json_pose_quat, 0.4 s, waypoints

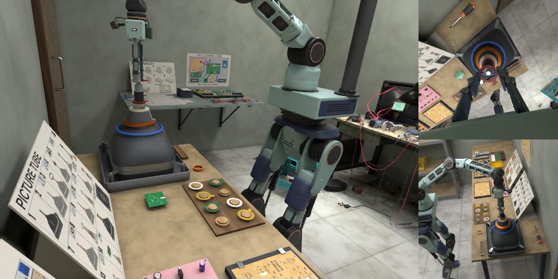R 637 -189 353, 0 0 -100, -40 -92 0, 48. Base. Camera 857 801 480, -44 -83 -34, -89 45 6
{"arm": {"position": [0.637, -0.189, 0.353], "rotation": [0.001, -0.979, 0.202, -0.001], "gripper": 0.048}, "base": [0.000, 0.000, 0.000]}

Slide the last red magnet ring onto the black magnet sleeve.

{"arm": {"position": [0.637, -0.190, 0.317], "rotation": [0.000, -0.979, 0.202, 0.003], "gripper": 0.037}}
